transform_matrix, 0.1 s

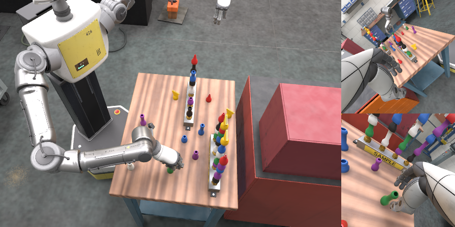R 695 -100 91, 0 0 -100, 93 37 0, 42, tips 14 21 134, 26 80 135, 7 80 135, -11 43 71. L 438 639 297, 0 0 -100, -37 93 0, 42, tips 14 -21 134, 26 -80 135, 6 -80 135, -11 -43 71. Base. Camera 987 -465 1196, -34 43 -83, 78 62 0
right matrix: -0.367 0.930 -0.003 0.695 0.930 0.367 0.000 -0.100 0.002 -0.003 -1.000 0.091; gripper: 0.042; thumb: 0.014 0.021 0.134; index: 0.026 0.080 0.135; middle: 0.007 0.080 0.135; ring: -0.011 0.043 0.071
left matrix: -0.929 -0.371 -0.001 0.438 -0.371 0.929 0.000 0.639 0.001 0.001 -1.000 0.297; gripper: 0.042; thumb: 0.014 -0.021 0.134; index: 0.026 -0.080 0.135; middle: 0.006 -0.080 0.135; ring: -0.011 -0.043 0.071
base: 0.000 0.000 0.000

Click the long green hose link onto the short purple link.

right matrix: -0.374 0.927 0.001 0.696 0.927 0.374 -0.005 -0.101 -0.005 0.000 -1.000 0.054; thumb: 0.014 0.022 0.134; middle: 0.006 0.079 0.135
left matrix: -0.929 -0.371 0.000 0.438 -0.371 0.929 0.000 0.639 0.000 0.000 -1.000 0.297
